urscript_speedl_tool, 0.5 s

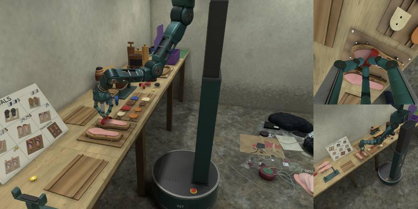R -296 587 1081, 0 100 0, 94 0 -34, 15, tips 0 -14 152, 14 8 152, -14 8 152. Base. Camera 1465, 0 44 90, 100 0 0

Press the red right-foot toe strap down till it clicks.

speedl(in_tool([0.002, 0.004, 0.025, 0.00, 0.00, 0.00]), a=5)
rq_move(249)
set_thumb([0.000, -0.002, 0.003])
set_index([0.000, 0.001, 0.002])
set_middle([0.000, 0.001, 0.002])
set_base([0.000, 0.000, 0.000])
